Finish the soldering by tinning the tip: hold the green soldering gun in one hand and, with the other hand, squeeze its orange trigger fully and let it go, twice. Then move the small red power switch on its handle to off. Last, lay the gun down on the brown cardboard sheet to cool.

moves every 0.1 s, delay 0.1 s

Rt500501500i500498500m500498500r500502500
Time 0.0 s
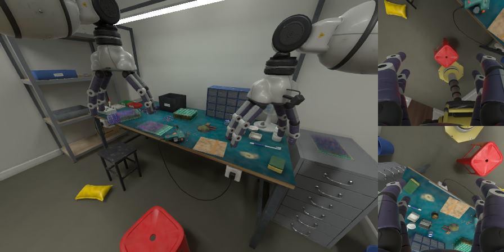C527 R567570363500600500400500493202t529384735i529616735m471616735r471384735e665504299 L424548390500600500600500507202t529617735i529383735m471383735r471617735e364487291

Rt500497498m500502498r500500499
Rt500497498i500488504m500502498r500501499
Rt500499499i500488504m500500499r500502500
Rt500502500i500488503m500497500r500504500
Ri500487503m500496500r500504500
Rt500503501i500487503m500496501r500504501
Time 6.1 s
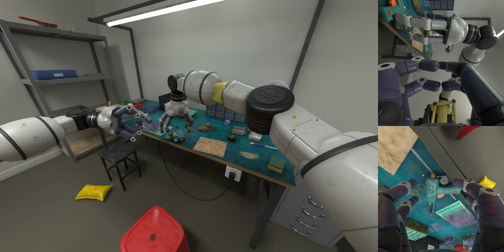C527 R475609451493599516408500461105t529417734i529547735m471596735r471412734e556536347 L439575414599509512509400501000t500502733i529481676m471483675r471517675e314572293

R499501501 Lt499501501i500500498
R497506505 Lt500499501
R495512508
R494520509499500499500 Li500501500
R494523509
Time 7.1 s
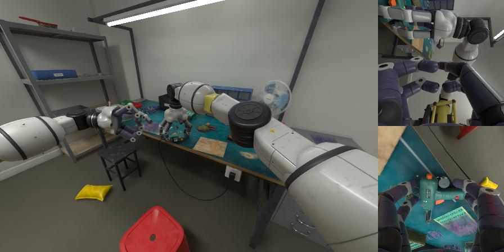C527 R472623455494599514408500460105t529417734i529547735m471596735r471412734e544548347 L439575414599509512509400501000t500500735i529482673m471482673r471518674e314572293

hold
hold
Rt500504500i500499500m500499500r500502500
Rt500508500i500495500m500495500r500505500
Rr500506500
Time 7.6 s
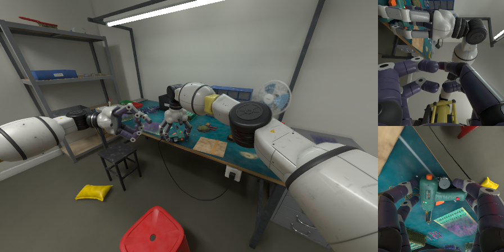C527 R472624456494599514408500461099t529421734i529545734m471595735r471414734e545548347 L439575414599509512509400501000t500500735i529482673m471482673r471518674e314572293

Rt500505500i500495500m500495500r500506500
Rt500503500i500495500m500495500r500506500
Rt500503500i500495500m500495500r500506500
Rt500504500i500495500m500495500r500506500
Rt500505500i500495500m500495500r500501500
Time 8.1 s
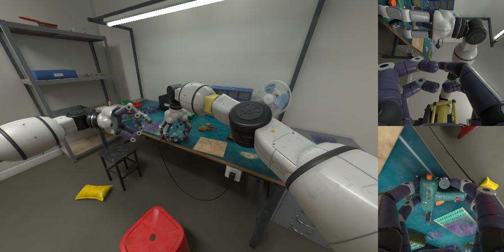C527 R472624456494599514408500461084t529428734i529538735m471587734r471422734e545548347 L439575414599509512509400501000t500500735i529482673m471482673r471518674e314572293

Rt500501500i500499499m500498500r500502500
Rt500508499i500488496m500486501r500514500
Rt500517499i500478493m500475501r500527499
Rt500522498i500472491m500467500r500533498
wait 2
R501490499
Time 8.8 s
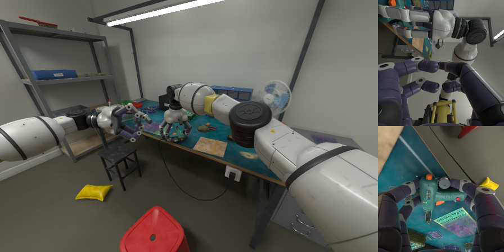C527 R472624456494599514408500461080t530430734i529536734m471585734r471424734e545548347 L439575414599509512509400501000t500500735i529482673m471482673r471518674e314572293

R502480497500499500500
R505467495500497500500
R509461492500494500500 L502500500
R518461488500491500500 L509502501
R526463483499489501500e552465502 L519502502e506498509
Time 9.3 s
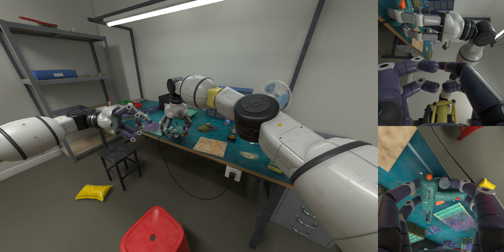C527 R475610453494599515411501455080t530430734i529536734m471585734r471424734e554537347 L440575414599509512509400501000t500500735i529482673m471482673r471518674e315572294

R533469480499486502500 L531502504e512497513
R537474478498484501500 L540503505e516499517
R540479477498483501500 L546505506e518501518
R540481476497483502500 L547504506
R540480476497484502500 L547503506
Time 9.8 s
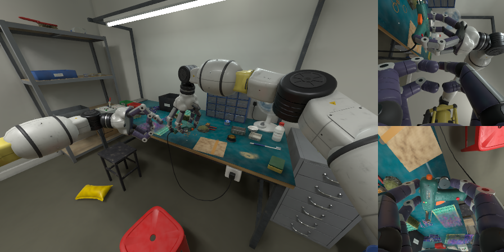C527 R493596441490599514427502432080t530430734i529536734m471585734r471424734e587523346 L459577416599509511509400501000t500500735i529482673m471482673r471518674e323572303

R540480476497484501500 L549504506
R539481477497483500500 L549504506e523500518
R539483477497483500500 L548504506e524499518
R540482477497483500500 L548504506e526501519
R540481477498484501500 L548504506e526502517
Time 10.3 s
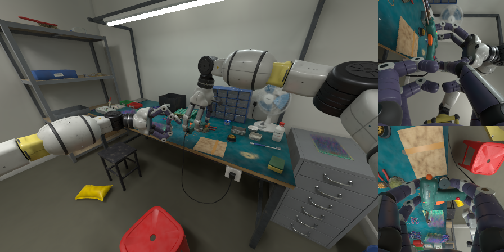C527 R514586428486599509453501412080t530430734i529536734m471585734r471424734e614519340 L485579420599509511509400501000t500500735i529482673m471482673r471518674e338573314

R536484479498486500500 L544504506e526501517
R532484481498486500500 L541503505
R525488485497489500500 L531503504
R517492491498493500500 L520502504
R508496495e504497498 L510501501
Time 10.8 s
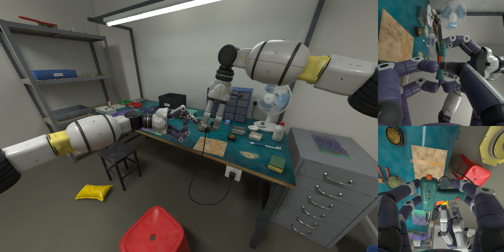C527 R530578417483598504475500403080t530430734i529536734m471585734r471424734e629518334 L506580422599509511509400501000t500500735i529482673m471482673r471518674e350573320

Re498496500
R500499500499500499500
hold
hold
L500499500
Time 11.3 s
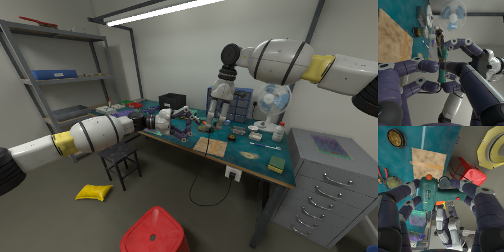C527 R531578417484599503477499403080t530430734i529536734m471585734r471424734e629518334 L508581422599509512509400501000t500500735i529482673m471482673r471518674e350573321

hold
hold
hold
L506501497
L512502495500500499500
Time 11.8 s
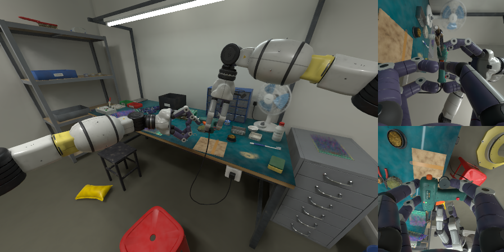C527 R531578417484599503477499403080t530430734i529536734m471585734r471424734e629518335 L508581422599509512509400501000t500500735i529482673m471482673r471518674e351573321

L515502494
L513500495
L512499494t500501500
L511500495
L509501496t500504501
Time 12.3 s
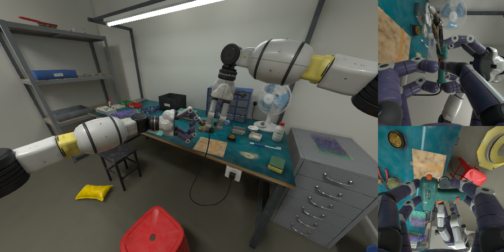C527 R532578417484599503477499403080t530430734i529536734m471585734r471424734e629518335 L514582420599508512508400501000t500496733i529482673m471482673r471518674e352575322

hold
L503498499t500508503
Ri500474492 Lt499509504
L502499500t499510505
L496499502t499510505
L490498505t500510505
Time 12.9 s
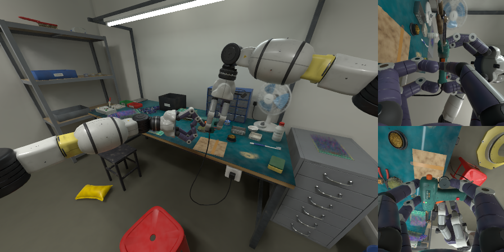C527 R532578417484599503476499403080t530430734i529536734m471585734r471424734e629518334 L515582419599508512508400501000t500497733i529482673m471482673r471518674e352575321

L486497507t500510504
L486498507t500509504
R499501499 L491499505
L498500502t500498499
L505500498t500494497
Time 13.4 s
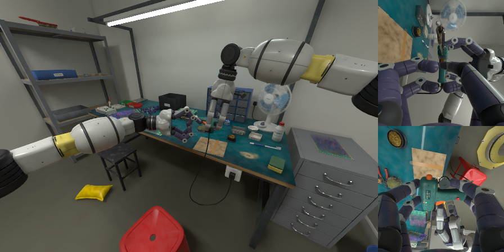C527 R531578416484599503477499403080t530430734i529536734m471585734r471424734e629518334 L509582422599508512508400501000t500507738i529482673m471482673r471518674e351575321

L509500495t500494497
L512500495e504497502
L513500495t500498500e505496503
L512499495t501499500
L510501495
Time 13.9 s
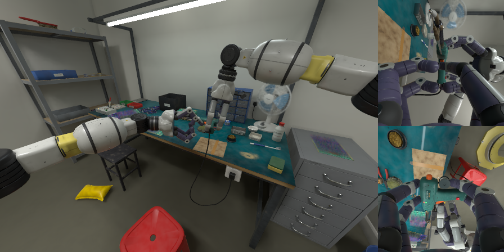C527 R532579417485599503477499403080t530430734i529536734m471585735r471424734e629518335 L514582420599508512508400501000t500498734i529482673m471482673r471518674e352575322

L508500497
Lt500504503
Lt500506503
Lt500508504
Lt500509504
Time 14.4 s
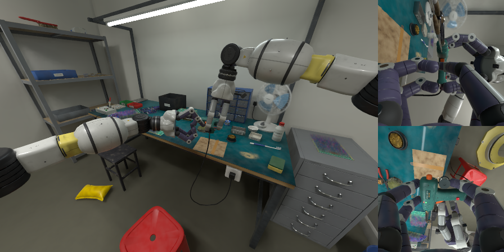C527 R532578417485599503476499403080t530430734i529536734m471585734r471424734e629518334 L515582419599508512508400501000t501495732i529482673m471482673r471518674e352574322

Lt499510505
Lt499511505
L499499501t499511505
L493498503t500511505
L487498506t500511505
L485497507
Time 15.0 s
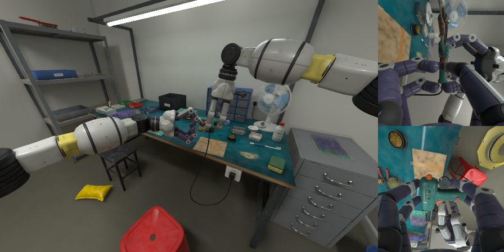C527 R532578417484599504476500403080t530430734i529536734m471585734r471424734e629518334 L513582420599508512508400501000t500499735i529482673m471482673r471518674e351575321

L489494498
L495490487t500505501
L501488479t500495497
L506487474t500492496e487489493
L511491474e491490495
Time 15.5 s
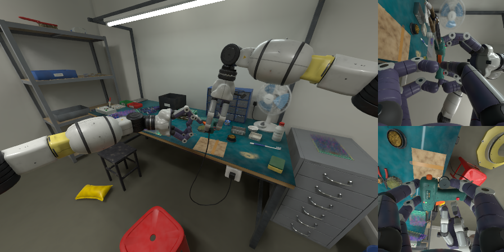C527 R531578416484599503477499403080t530430734i529536734m471585734r471424734e629518335 L510578415599508513508400501000t500505737i529482673m471482673r471518674e345572318

L513495478e496494498
L514499484e500498500
L513499491e505500503
L511499494e505500503
L510500495e505500503
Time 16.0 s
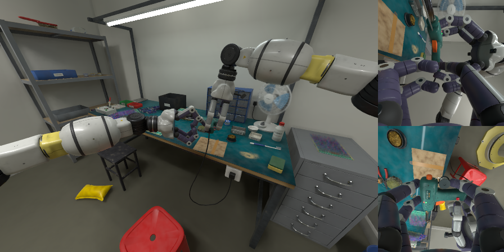C527 R531579417484599503477499403080t530430734i529536734m471585734r471424734e629518335 L516576406599508513508400501000t500501735i529482673m471482673r471518674e345570318

L509502496e506500504
Ri500475492 L509500496
L507501496t500499500
hold
hold
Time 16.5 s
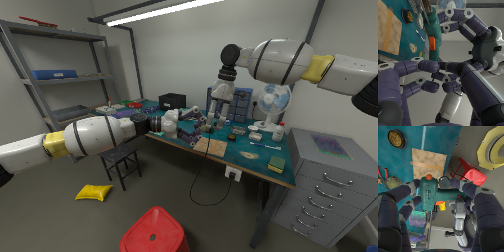C527 R532579416484599503478500403080t530430734i529536734m471585735r471424734e629518334 L520575404599508512508400501000t500501735i529482673m471482673r471518674e346569318

hold
L496495500t501498500
L489489500
L476488498
R500500500 L466492496t499501500
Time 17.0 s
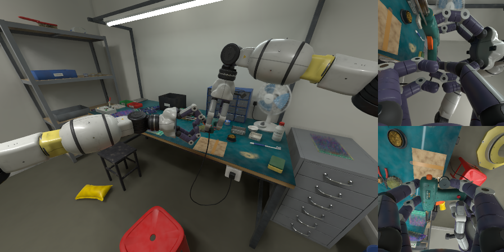C527 R531578416484599503477499403080t530430734i529536734m471585734r471424734e629518335 L515572403599508512508400501000t501499735i529482673m471482673r471518674e342567316

R503506504500504501500 L457493495e471497481
R507512508500507501500 L456493495e472497480
R512520512500510500500 L460494495e476498482
R515526515500513500500 L465494495e480497484
R517534517500516501500 L472498496
